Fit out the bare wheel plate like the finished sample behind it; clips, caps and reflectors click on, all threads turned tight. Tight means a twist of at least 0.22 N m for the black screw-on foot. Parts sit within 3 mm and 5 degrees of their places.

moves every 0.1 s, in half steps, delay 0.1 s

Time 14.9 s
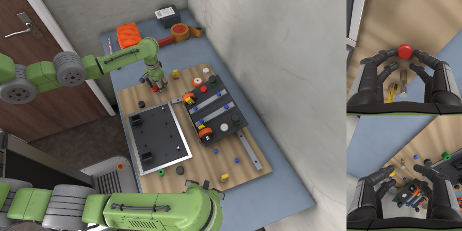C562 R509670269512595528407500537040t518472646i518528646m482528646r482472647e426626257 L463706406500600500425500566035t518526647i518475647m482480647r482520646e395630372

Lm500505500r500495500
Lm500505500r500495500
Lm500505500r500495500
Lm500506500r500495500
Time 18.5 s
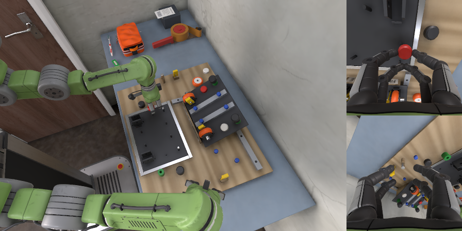C562 R509670269512595528407500537040t518472646i518528646m482528646r482472647e426625257 L462696367500600501467499594026t518522646i518480645m482495646r482505646e386631356

L498526494
hold
hold
L498498501
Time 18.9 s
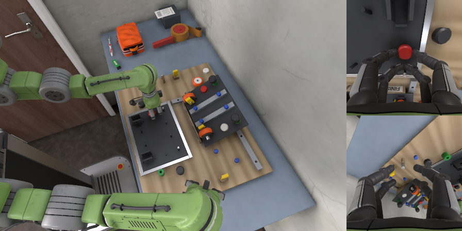C562 R509670269512595528407500537040t518472646i518528646m482528646r482472647e426625257 L462700365500600500468500595026t518522646i518480645m482495646r482505646e386632356

hold
hold
L498504501
L497510503
L497516503
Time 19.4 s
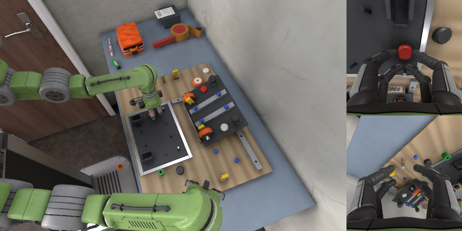C562 R509670269512595528407500537040t518472646i518528646m482528646r482472647e426625257 L462701365500600500468500595026t518522646i518480645m482495646r482505646e386633356

L498516501502500499500
L497512500
hold
hold
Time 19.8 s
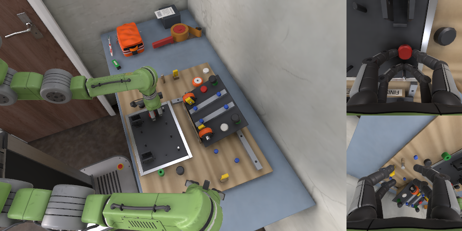C562 R509670269512595528407500537040t518472646i518528646m482528646r482472647e426625257 L462704365500600500468500595026t518522646i518480645m482495646r482505646e386634356

hold
Lt500493498i500510497m500511495r500490495
Lt500501500i500501500m500501500r500499500
Li500499500m500499500r500501500
Lt500501500i500499500m500498500r500501500
Lt500502500i500498500m500498499r500502499
Lt500503500i500498500m500498500
Lt500509500i500491500m500488500r500512500
L498498501t500507501i500492501m500482501r500518501
